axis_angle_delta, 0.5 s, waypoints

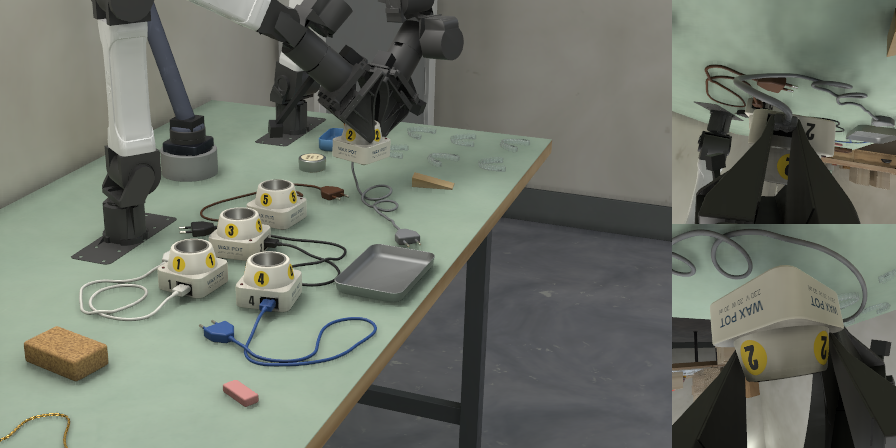R 317 22 109, 54 50 -68, -68 73 -1, 67. L 324 82 83, -22 -69 -69, 96 -29 -2, 16. Camera 977 -1634 659, -36 85 -37, 92 39 0

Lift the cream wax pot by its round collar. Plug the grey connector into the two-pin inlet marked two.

right position: 0.2 0.0 0.3; rotation: 0.53 -0.80 0.27 1.6; gripper: 5.7
left position: 0.0 -0.3 0.1; rotation: -0.57 0.67 0.47 1.4; gripper: 0.6
